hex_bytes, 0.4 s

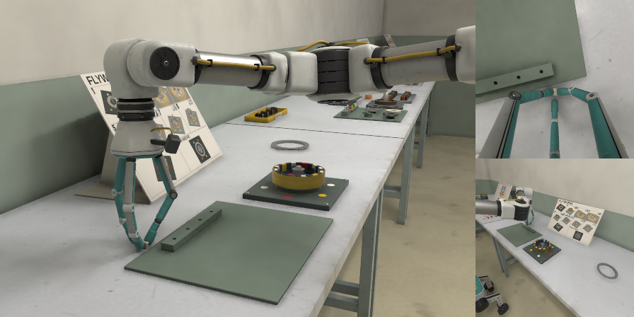R -163 348 762, 1 100 -8, -93 -3 -38, 12, tips 0 -9 200, 9 6 200, -16 9 199. Base. Camera 356, 0 26 96, 100 0 0

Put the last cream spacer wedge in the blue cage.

80C8057B8800800800F40800800800800800800800800800800800800
